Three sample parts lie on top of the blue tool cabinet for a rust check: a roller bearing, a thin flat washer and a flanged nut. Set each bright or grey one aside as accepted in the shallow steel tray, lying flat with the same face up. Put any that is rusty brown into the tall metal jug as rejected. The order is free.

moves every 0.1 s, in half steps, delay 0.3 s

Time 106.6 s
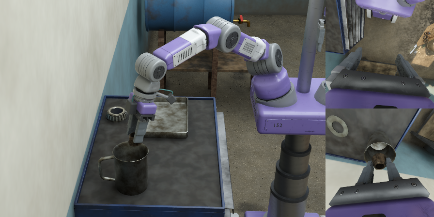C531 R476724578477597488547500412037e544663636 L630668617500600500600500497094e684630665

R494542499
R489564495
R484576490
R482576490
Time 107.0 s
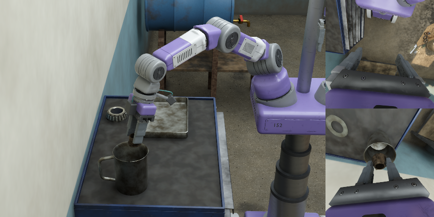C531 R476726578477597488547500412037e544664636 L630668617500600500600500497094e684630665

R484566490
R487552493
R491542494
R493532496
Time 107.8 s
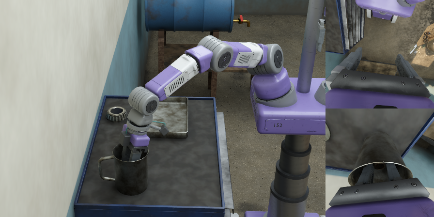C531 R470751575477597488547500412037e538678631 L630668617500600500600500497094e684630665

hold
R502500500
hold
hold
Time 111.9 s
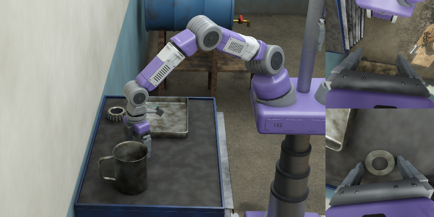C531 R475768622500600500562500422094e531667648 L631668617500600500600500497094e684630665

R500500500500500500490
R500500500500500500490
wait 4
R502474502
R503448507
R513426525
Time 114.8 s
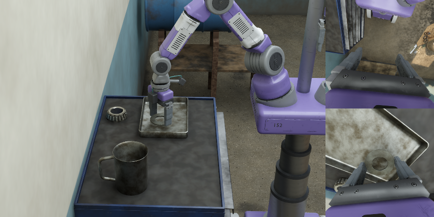C531 R495762663500600500562500422079e542644672 L630668617500600500600500497094e684630665

R500510500
hold
hold
hold
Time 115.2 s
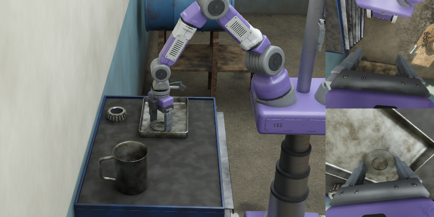C531 R495767663500600500562500422080e538648670 L630668617500600500600500497094e684630665

hold
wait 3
R500480500500502500500
R496458501500506500500
R482438508500514500500
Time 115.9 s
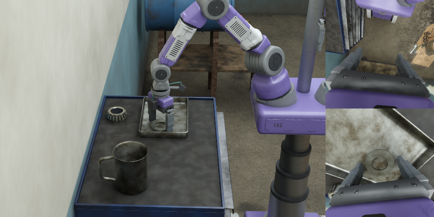C531 R495768663500600500562500422094e538648669 L630668617500600500600500497094e684630665

R464428514500522500500
R444436522500528500500
R426454528500530500500
R417472532500532498500
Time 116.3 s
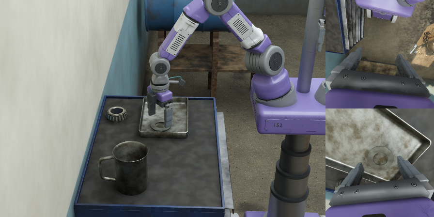C531 R492757664500600500556500417094e543644673 L631668617500600500600500497094e684630665

R412482535500532498500
R410488535500532500500
R412494535500532502500
R414504534502528502500
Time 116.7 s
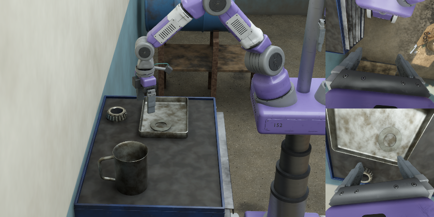C531 R478748670500600500538500408094e539647672 L631668617500600500600500497094e684630666

R421514531500524500500
R444526522500518500500
R467530511500512502500
R487520503
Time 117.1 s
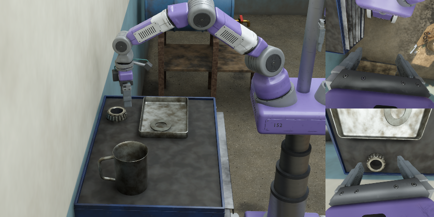C531 R457748678500600500514500401094e524663671 L631668617500600500600500497094e684630666

hold
hold
hold
R500516500
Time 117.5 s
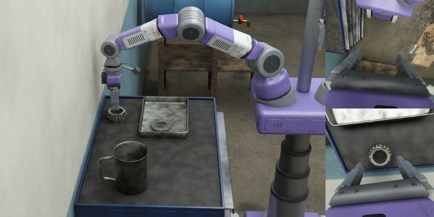C531 R451753681500600500506500400094e521669671 L630668617500600500600500497094e684630665

R502534498
R502548498500502500500
R502550498
R500544500
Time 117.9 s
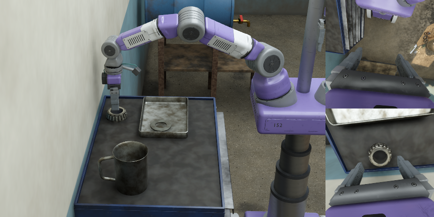C531 R451754681500600500507500400094e521669671 L630668617500600500600500497094e684630665

R500536500
R500526500
R500518500
R500510500
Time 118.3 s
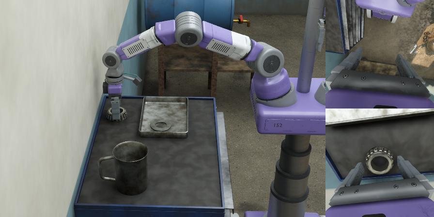C531 R451764680500600500506500400094e519673670 L630668617500600500600500497094e684630665

hold
hold
R500498500500500500460
R500500500500500500460
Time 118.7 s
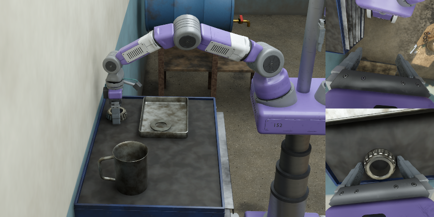C531 R451768680500600500506500400094e518676670 L630668617500600500600500497094e684630665

R500500500500500500460
R500500500
R500500500500500500490
R500500500500500500490
R500500500500500500490
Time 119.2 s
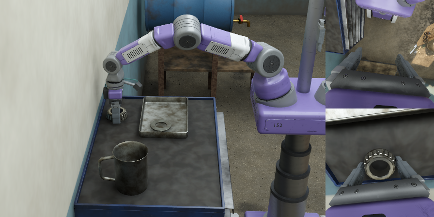C531 R452768680500600500506500400085e518676670 L630668617500600500600500497094e684630665

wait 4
R504476501500496500500
R514452503500492500500
R541438507502482500500
R577438513502472500500
R595450515500466500500
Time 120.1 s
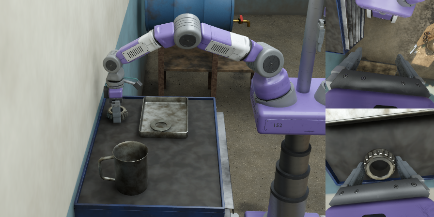C531 R452766680500600500508500400085e518675670 L630668617500600500600500497094e684630665

R599464516498464500500
R601476517500462498500
R601482517500462498500
R601490517500464500500
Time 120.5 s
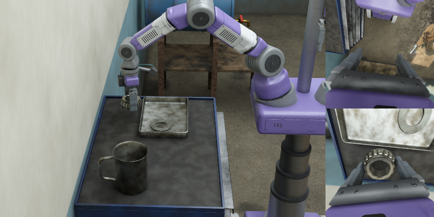C531 R468755683500600500528500404085e529657672 L631668617500600500600500497094e684630665

R597498516500468500500
R573514512500476498500
R543526508500484498500
R518520502500492500500
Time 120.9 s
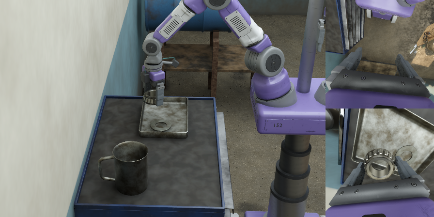C531 R490752687499600500554500416085e543643679 L630668617500600500600500497094e684630665

hold
hold
hold
R500514502
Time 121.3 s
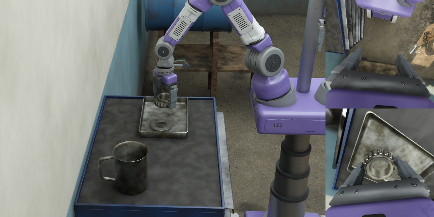C531 R498757688500600500562500422085e546640682 L630668617500600500600500497094e684630665

R500532500
R502538500
R500534500
R500524500
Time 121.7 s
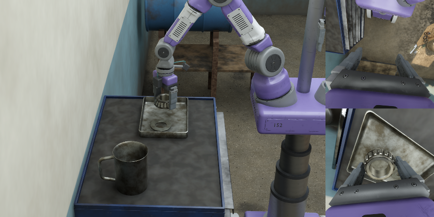C531 R498759688500600500562500422085e545641681 L630668617500600500600500497094e684630665

R500520500500500500510
R500510500
hold
hold
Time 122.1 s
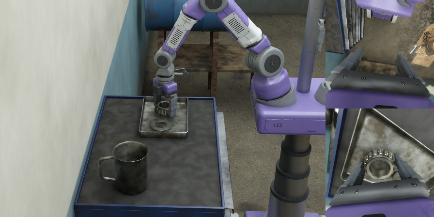C531 R498766688500600500562500422085e540645679 L630668617500600500600500497094e684630665

hold
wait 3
R500480500
R502456500
R506430499
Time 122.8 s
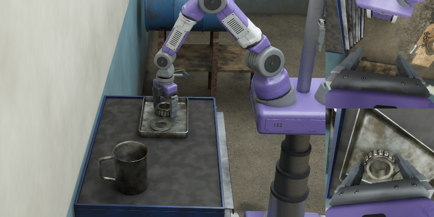C531 R498767688500600500562500422094e539646679 L630668617500600500600500497094e684630665

R516416500
R529412498
R541414499
R551418499
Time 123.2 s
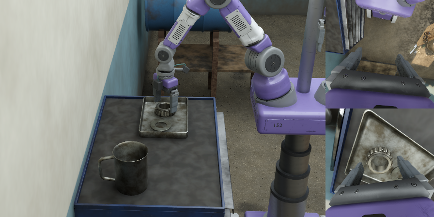C531 R499758688500600500562500422094e545641681 L630668617500600500600500497094e684630665

R556422498
R558428499
R558438499
R546470498
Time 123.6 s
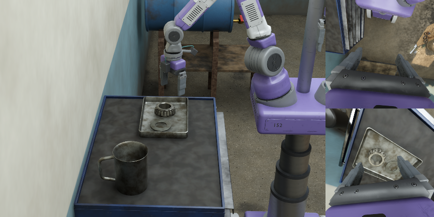C531 R509738688499600500562500422094e569631696 L630668617500600500600500497094e684630665

R531502497
R515510497
R504504499
hold
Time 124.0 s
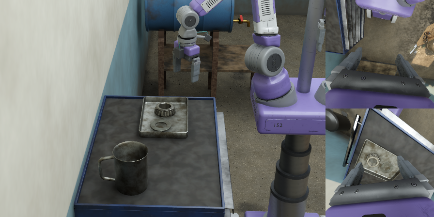C531 R520728688499600500562501422094e582630702 L631668617500600500600500497094e684630665

hold
hold
hold
hold
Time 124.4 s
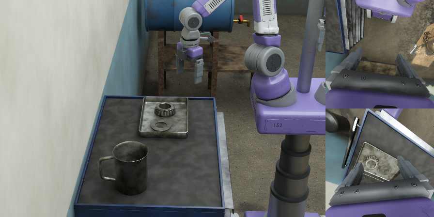C531 R521729688500600500562500422094e583630702 L631668617500600500600500497094e684630665

hold
hold
hold
hold
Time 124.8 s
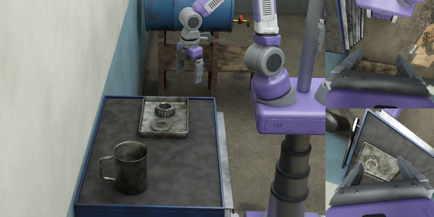C531 R521729687500600500562500422094e583630702 L630668617500600500600500497094e684630665

hold
hold
hold
hold
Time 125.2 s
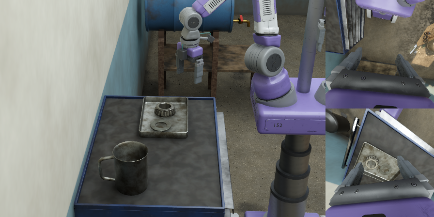C531 R521729687500600500562500422094e583630702 L630668617500600500600500497094e684630665

hold
hold
hold
hold
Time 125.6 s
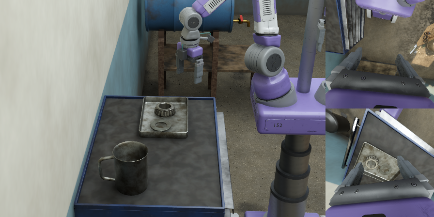C531 R521729687500600500562500422094e583630702 L630668617500600500600500497094e684630665

done
